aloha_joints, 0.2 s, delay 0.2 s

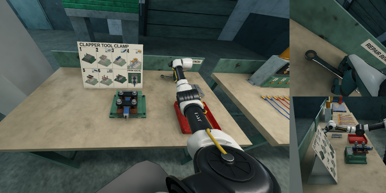R joints 62 42 39 19 -63 8, 573 -680 846, 0 0 -100, 78 -62 0, 18, tips 16 24 107, 17 70 108, 6 43 74, -10 40 66, -21 39 60. Torso joints 246. Base. Camera 123 -50 1343, 56 -41 -72, -53 -85 6
[1.076, 0.729, 0.680, 0.325, -1.102, 0.134, 0.19, 0.016, 0.024, 0.107, 0.017, 0.070, 0.108, 0.006, 0.043, 0.074, -0.010, 0.040, 0.066, -0.021, 0.039, 0.060, 0.246, 0.000, 0.000, 0.000]

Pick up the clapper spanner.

[1.075, 0.728, 0.675, 0.324, -1.103, 0.132, 0.09, 0.018, 0.030, 0.106, 0.018, 0.062, 0.108, 0.006, 0.044, 0.074, -0.010, 0.041, 0.066, -0.021, 0.039, 0.059, 0.246, 0.000, 0.000, 0.000]
